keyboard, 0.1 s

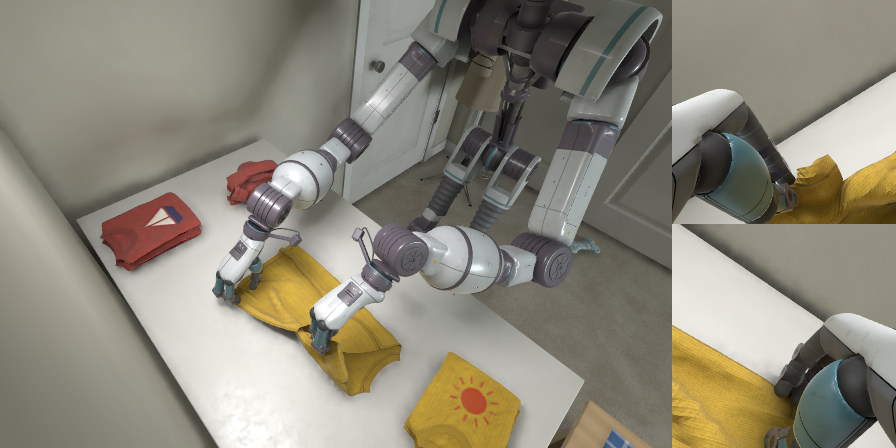R -197 820 518, -1 100 -1, -74 -1 -68, 34, tips 21 30 153, 30 84 155, 6 85 154. L 11 718 343, -20 96 -17, 71 26 65, 0, tips 20 -48 153, 25 -66 155, 5 -60 155. Base. Camera 841, 4 73 68, 100 -5 0

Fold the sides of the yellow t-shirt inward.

R> d1 w1 x8 thumb 0 1 0 index 0 -2 0 middle 0 -2 0
